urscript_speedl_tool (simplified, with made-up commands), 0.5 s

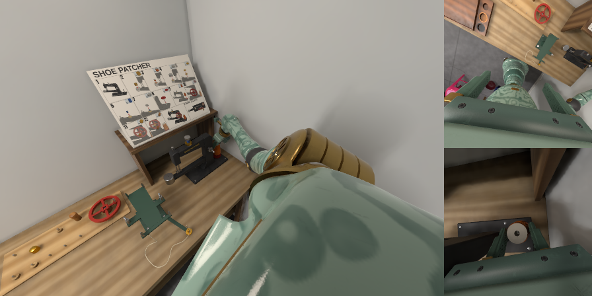R -34 583 681, -37 90 24, 61 4 79, 44. L -336 83 66, 0 100 0, 50 0 87, 110. Base. Head -60 42. Camera 1450, 0 67 74, 100 0 0

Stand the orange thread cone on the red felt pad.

right: speedl(in_tool([-0.013, 0.001, 0.028, 0.00, 0.00, 0.00]), a=5)
right: rq_move(181)
left: speedl(in_tool([0.000, 0.000, 0.000, 0.00, 0.00, 0.00]), a=5)
left: rq_move(0)
set_base([0.000, 0.000, 0.000])
set_head([0.00, 0.00])
